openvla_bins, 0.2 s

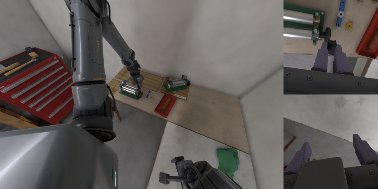R 154 336 387, 0 61 79, 15 78 -61, 94. L -19 -71 792, 20 57 80, 89 23 -39, 17. Base. Head 82 52. Camera 754, 0 -61 -79

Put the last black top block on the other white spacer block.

128 128 128 128 128 128 255 106 125 139 129 135 123 0 128 128 128 128 128
